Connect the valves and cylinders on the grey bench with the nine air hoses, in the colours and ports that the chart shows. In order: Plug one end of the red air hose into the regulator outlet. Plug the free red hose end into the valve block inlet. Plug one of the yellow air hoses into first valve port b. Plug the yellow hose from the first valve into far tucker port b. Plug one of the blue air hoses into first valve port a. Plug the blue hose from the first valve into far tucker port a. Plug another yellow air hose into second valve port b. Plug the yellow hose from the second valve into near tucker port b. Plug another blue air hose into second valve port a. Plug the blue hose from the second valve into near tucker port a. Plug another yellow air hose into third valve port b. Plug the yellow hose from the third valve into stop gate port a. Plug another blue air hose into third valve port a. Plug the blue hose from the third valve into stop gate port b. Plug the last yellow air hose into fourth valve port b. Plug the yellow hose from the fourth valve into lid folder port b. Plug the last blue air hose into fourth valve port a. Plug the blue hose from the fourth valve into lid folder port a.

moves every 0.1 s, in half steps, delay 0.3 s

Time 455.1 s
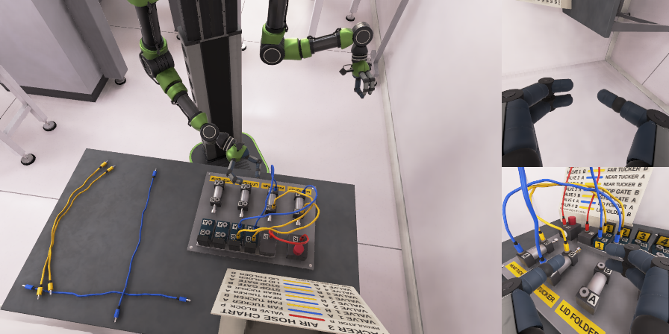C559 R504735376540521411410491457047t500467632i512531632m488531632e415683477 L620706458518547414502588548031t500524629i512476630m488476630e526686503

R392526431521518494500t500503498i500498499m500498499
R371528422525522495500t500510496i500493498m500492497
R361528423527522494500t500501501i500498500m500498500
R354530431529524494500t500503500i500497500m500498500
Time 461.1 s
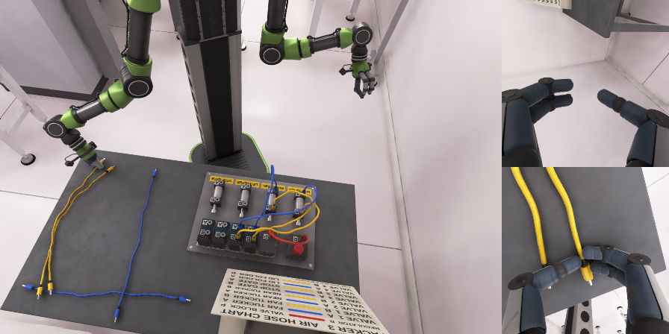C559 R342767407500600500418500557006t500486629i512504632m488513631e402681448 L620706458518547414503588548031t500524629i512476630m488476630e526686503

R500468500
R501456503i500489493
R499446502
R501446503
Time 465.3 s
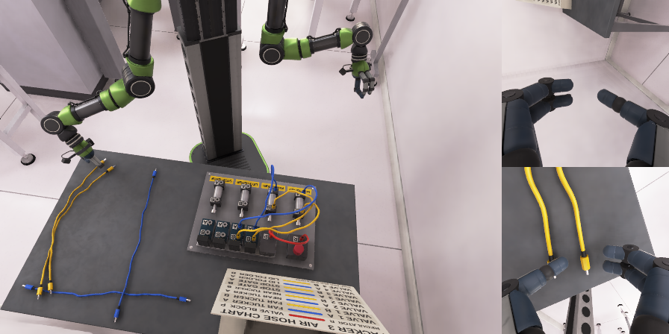C559 R341758407500600500418500558044t500469630i512530631m488530631e405682450 L620706458518547414503588548031t500524629i512476630m488476630e526686503

hold
hold
hold
R500516500500496500500t500502500i500499500m500499500
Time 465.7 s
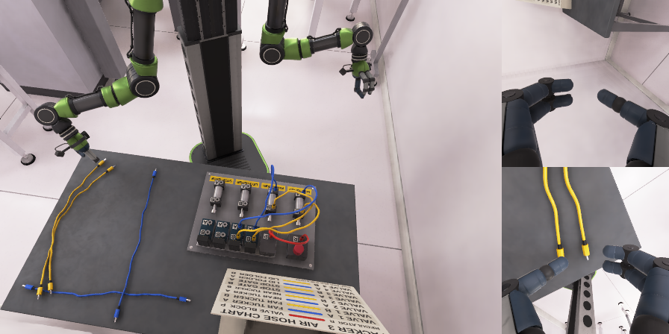C559 R342750407500600500419500559044t500469630i512530631m488530631e406683450 L620706458518547414502588548031t500524629i512476630m488476630e526686503

R500532500500494500500t500506498i500496499m500496499
R500550500500488500500t500508500i500493500m500492500
R500558500500486500500t500504500i500497500m500497500
R500564500t500505498i500496499m500496499
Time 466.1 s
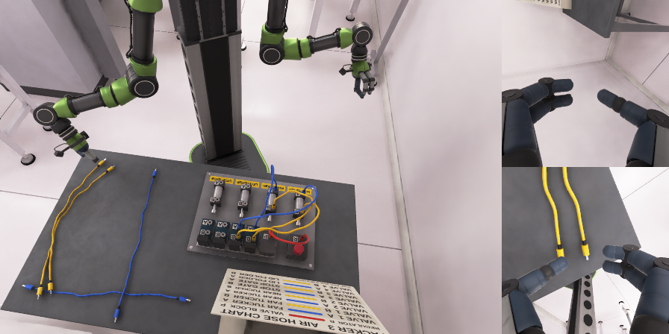C559 R342751407500600500419500559043t500470630i512530631m488530631e405682450 L620706458518547414503588548031t500524629i512476630m488476630e526686503

R499562502t500503500i500497500m500497500
R499554502t500504500i500495500m500495500
R501542503t500503502i500496501
R501526503t500503501i500496501m500496501
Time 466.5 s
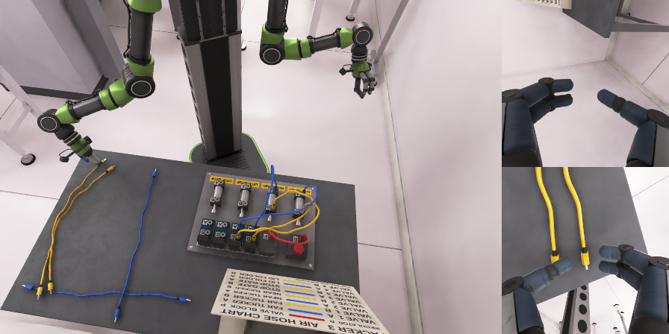C559 R341761406500600500415500553031t500477628i512525630m488524630e402681448 L620706458518547414503588548031t500524629i512476630m488476630e526686503

Rt500504498i500497499m500497499
Rt500509495i500493497m500493497
Rt500500501i500499500m500499500
Ri500500501
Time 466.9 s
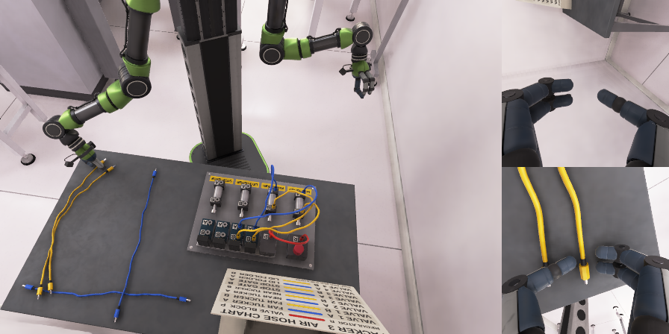C559 R341767407500600500415500553022t500480629i512520631m488519631e400681448 L620706458518547414503588548031t500524629i512476630m488476630e526686503

R500498500t500500503i500498502m500498502
Rt500503502i500496501m500496501
Rt500504501i500495500m500495500
Rt500505501i500495500m500495500
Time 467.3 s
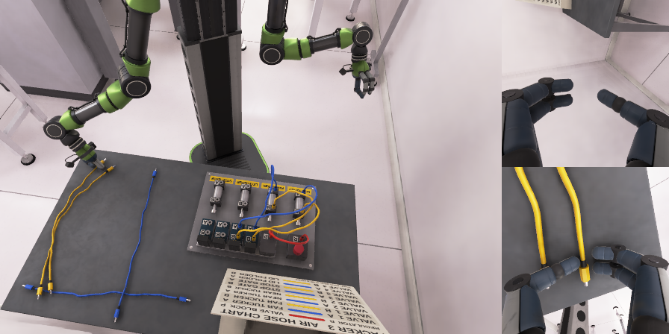C559 R341768407500600500415500553017t500483628i512518630m488517630e400681448 L620706458518547414503588548031t500524629i512476630m488476630e526686503

Rt500505500i500495500m500495500
Rt500503500i500495500m500499500
Rt500499500i500495500
Ri500494500
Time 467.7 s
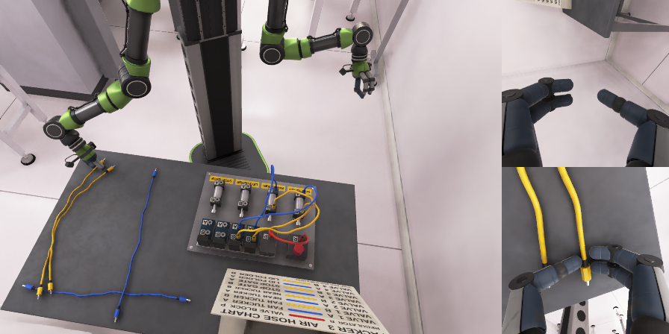C559 R342767407500600500415500553007t500488629i512512631m488512631e400681447 L620706458518547414502588548031t500524629i512476630m488476630e526686503

Rm500500499
Ri500494499
Ri500494499
Ri500494499
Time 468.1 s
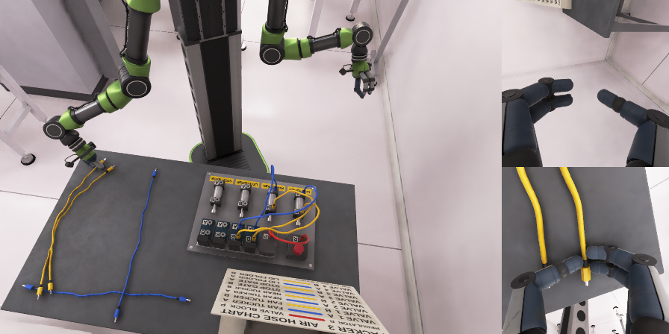C559 R341767407500600500415500553005t500488629i512508631m488512631e400681448 L620706458518547414502588548031t500524629i512476630m488476630e526686503

R502500501t500506497i500495497m500495498
R502492501t500512492i500491493m500491495
R502484501t500517489i500488491m500487493
R499468502t500516489
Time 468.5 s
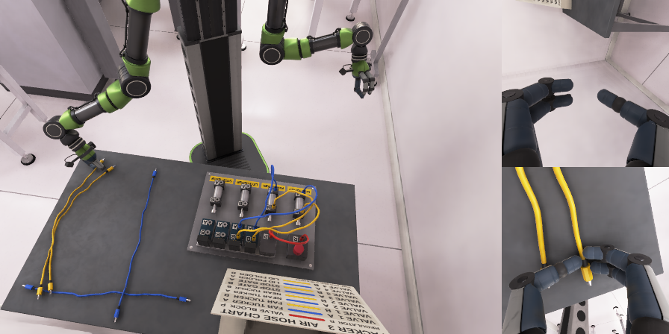C559 R341767407500600500415500553005t500487630i512505632m488513631e400681448 L620706458518547414503588548031t500524629i512476630m488476630e526686503

R499456502500498500500
R499446502
R502446501
R502460501
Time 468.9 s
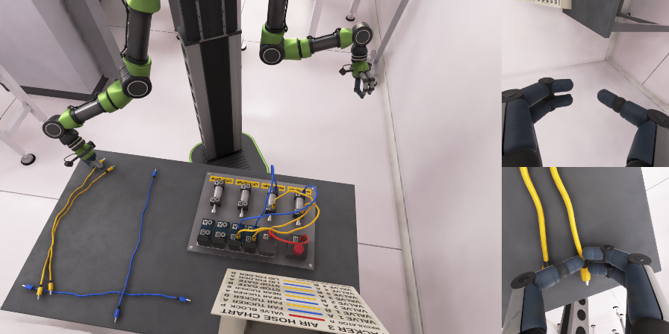C559 R341765407500600500415500553000t500490628i512505631m488510629e402681448 L620706458518547414503588548031t500524629i512476630m488476630e526686503

hold
hold
hold
R499498502
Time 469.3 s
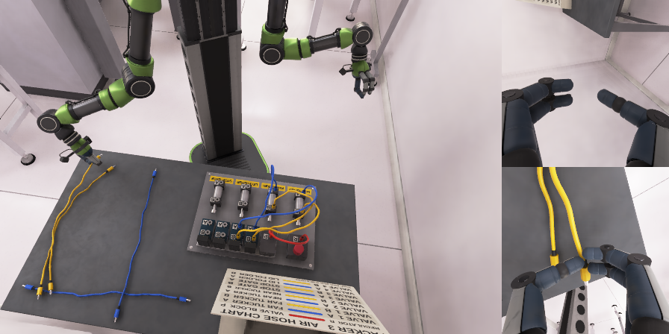C559 R341757407500600500415500552000t500490628i512505631m488510629e404682449 L620706458518547414503588548031t500524629i512476630m488476630e526686503

hold
hold
hold
hold
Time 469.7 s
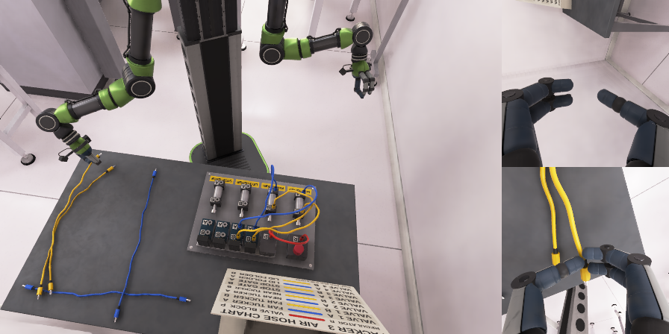C559 R341756407500600500415500552000t500490628i512505631m488510629e404682449 L620706458518547414503588548031t500524629i512476630m488476630e526686503

hold
hold
Rt500513491
hold
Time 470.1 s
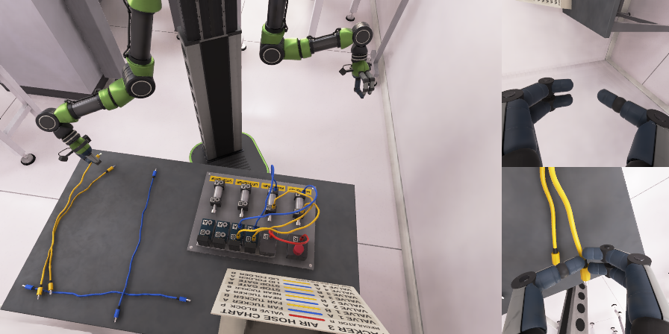C559 R341756407500600500415500552000t500490628i512505631m488510629e404682449 L620706458518547414503588548031t500524629i512476630m488476630e526686503

hold
hold
hold
hold
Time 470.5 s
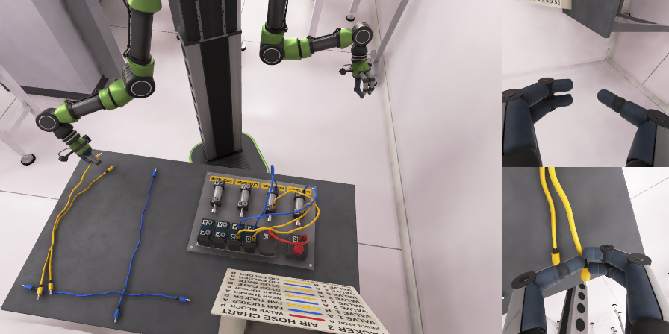C559 R341756407500600500415500552000t500491627i512505631m488510629e404682449 L620706458518547414503588548031t500524629i512476630m488476630e526686503

Ri500487491
Rm500489494
R499476496494502505500
R499442489486504512500
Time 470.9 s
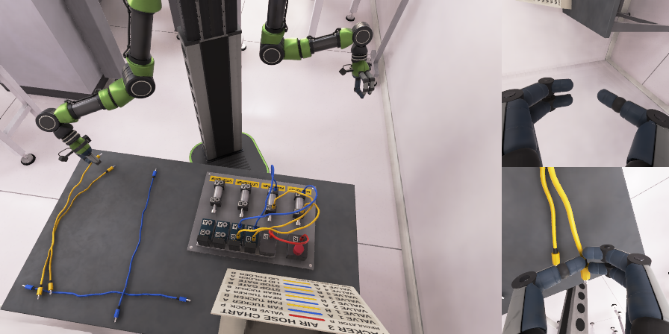C559 R341756407500600500415500552000t500491627i512505632m488510630e403682449 L620706458518547414503588548031t500524629i512476630m488476630e526686503

R502402482475508519500
R507374479469508524500
R514356475464508527500
R523350474463506526500
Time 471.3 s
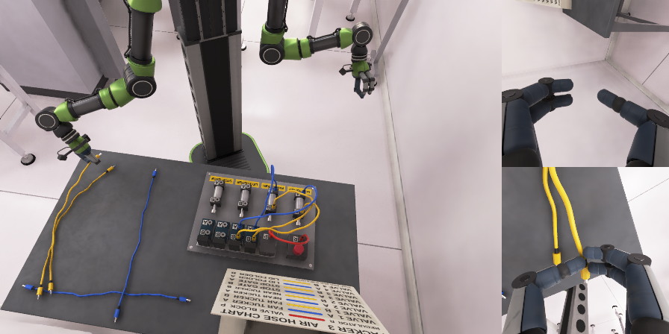C559 R341752405497600496415499553000t500491627i512505632m488510630e408683451 L620706458518547414503588548031t500524629i512476630m488476630e526686503

R541354469461502524500
R560364462461496519500
R585386455463486511500
R607412447465478506500
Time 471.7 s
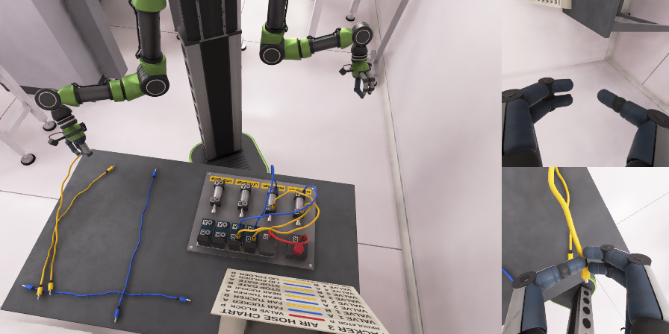C559 R343729401482596478418498557000t500491627i512505632m488510630e419685456 L620706458518547414502588548031t500524629i512476630m488476630e526686503

R625438443469472499500
R634458439472466495500
R639474438473464494500
R639484437473460492500
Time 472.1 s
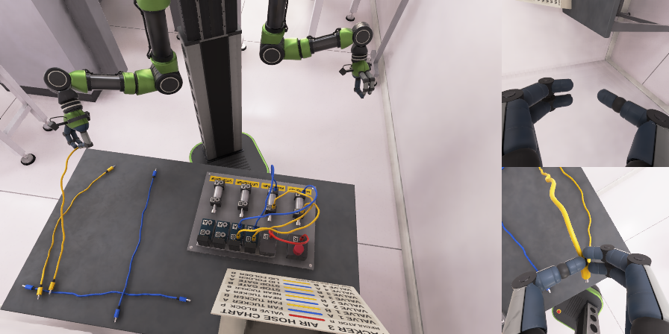C559 R356711393478588458414503551000t500491627i512505632m488510630e430686460 L620706458518547414502588548031t500524629i512476630m488476630e526686503

R638494432474458490500
R636500427474456488500i500486490
R633508424474456490500
R633514422474458490500
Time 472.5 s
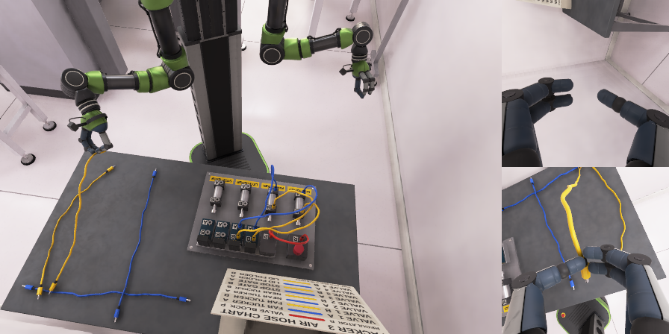C559 R378707382490581443406511532000t500491627i512505632m488510630e438686466 L620706458518547414502588548031t500524629i512476630m488476630e526686503

R633518422474458490500
R633520422471460491500
R633524424471464493500
R634526427468470494500
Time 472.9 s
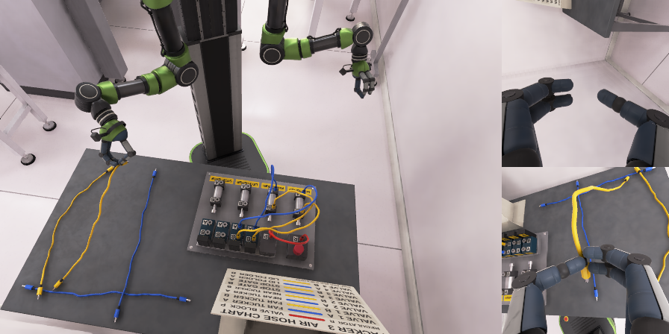C559 R401708370509573432402519508000t500491627i512506632m488510630e438685469 L620706458518547414502588548031t500524629i512476630m488476630e526686503

R634528427465476498500
R633528422463482499500
R627530416462486501500
R621528408461492503500
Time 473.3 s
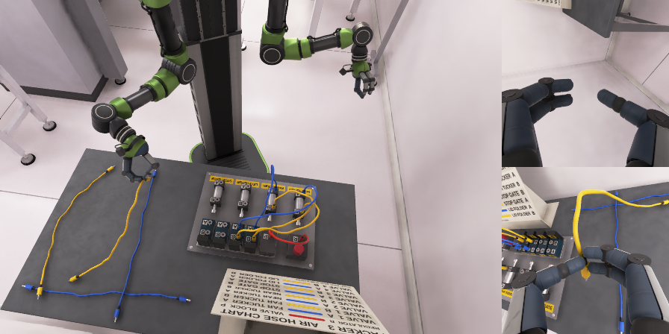C559 R422711357525561425403522486000t500491627i512506632m488510630e435685471 L620706458518547414502588548031t500524629i512476630m488476630e526686503

R620528403461496503500
R620528403459498504500
R629526417458500506500
R636524433456502507500
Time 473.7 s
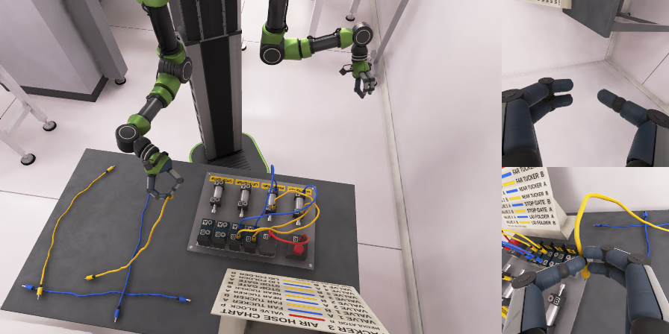C559 R443715343530545416405517475000t500491627i512506632m488510630e431686468 L620706458518547414502588548031t500524629i512476630m488476630e526686503

R640526460455504509500
R638530487455504509500
R609540500463504510500
R571546499476504509500
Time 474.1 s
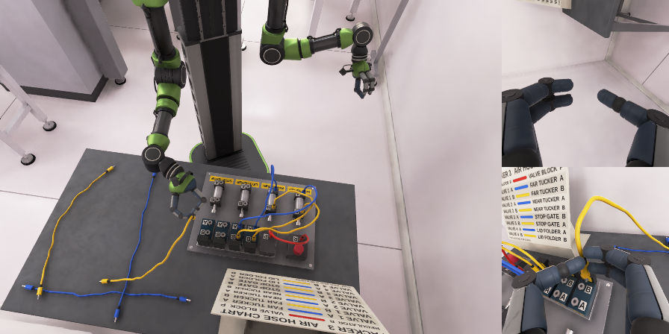C559 R464719330529525408404508472000t500491627i512506632m488509630e429686459 L620706458518547414502587548031t500524629i512476630m488476630e526686503

R537552490
R518552483495500503500
R507540483
Rt500513492
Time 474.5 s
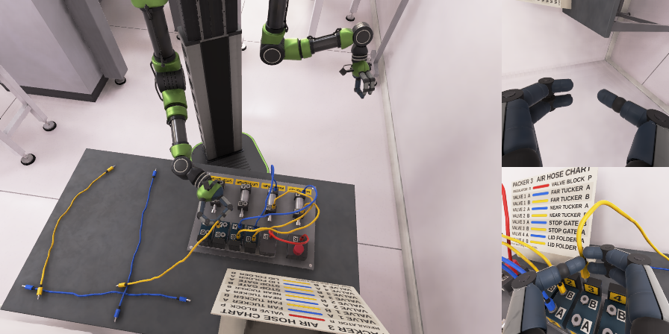C559 R481724328526508404403498474000t500491627i512506632m488509630e431686454 L620706458518547414502588548031t500524629i512476630m488476630e526686503

R499508497500500500500
hold
hold
hold
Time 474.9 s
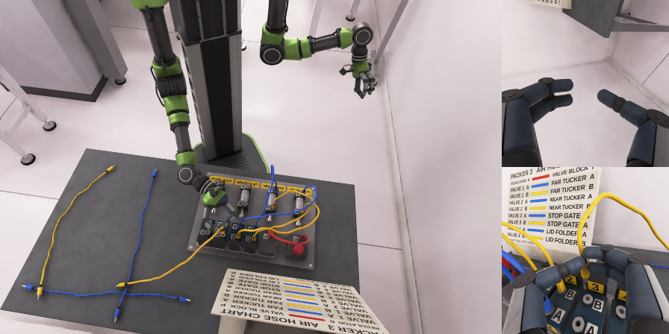C559 R482731326526507404404497474000t500491627i512505632m488509630e432685449 L620706458518547414502588548031t500524629i512476630m488476630e526686503

hold
R499510504504500499500
R496522507507500498500
R495530509511500497500
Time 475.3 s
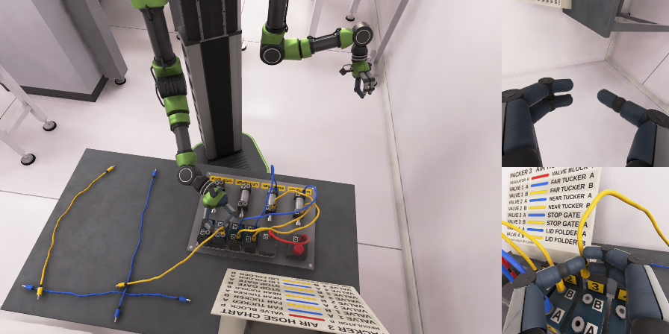C559 R482731326526507404403497474000t500491627i512505632m488509630e432685449 L620706458518547414502588548031t500524629i512476630m488476630e526686503

R495532511511500497500
R496522507
Rm500489493
hold
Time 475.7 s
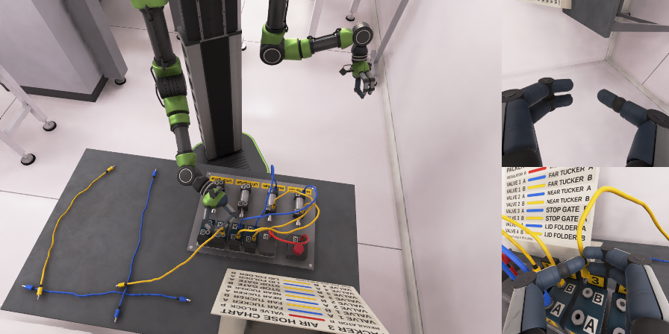C559 R482735327526512404403500474000t500491627i512505632m488509630e432685448 L620706458518547414502588548031t500524629i512476630m488476630e526686503

hold
hold
hold
hold
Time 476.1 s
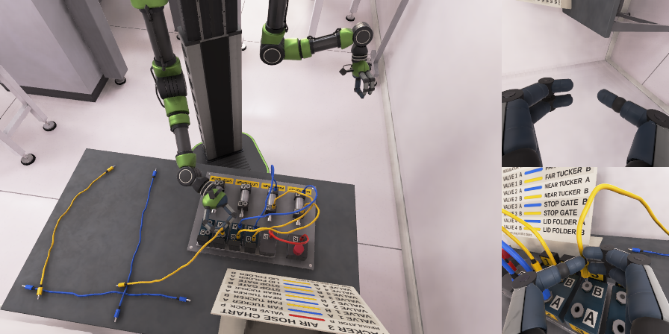C559 R482736327526513404403500474000t500491627i512505632m488510630e432685448 L620706458518547414502588548031t500524629i512476630m488476630e526686503

R496506505501500496500
R493512508502502492500
R494514506
R497512501
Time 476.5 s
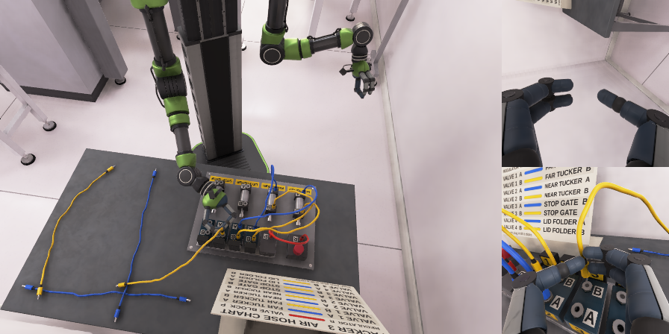C559 R482737327526513404403501474000t500491627i512505632m488510630e432685448 L620706458518547414502588548031t500524629i512476630m488476630e526686503

R501510498501500498500
R501510496
R501506496
R501506498
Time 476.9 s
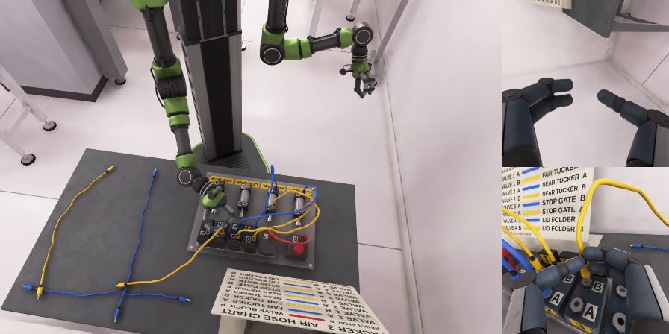C559 R481739328526514404403504475000t500491627i512505632m488510630e433685447 L620706458518547414502588548031t500524629i512476630m488476630e526686503

hold
hold
hold
hold
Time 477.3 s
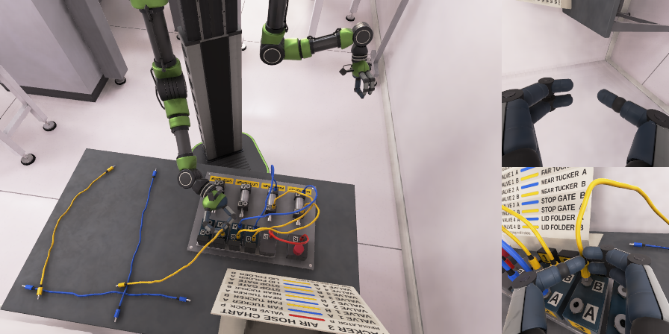C559 R481740327526514404403504475000t500491627i512506633m488510630e433685445 L620706458518547414502588548031t500524629i512476630m488476630e526686503

hold
hold
hold
hold
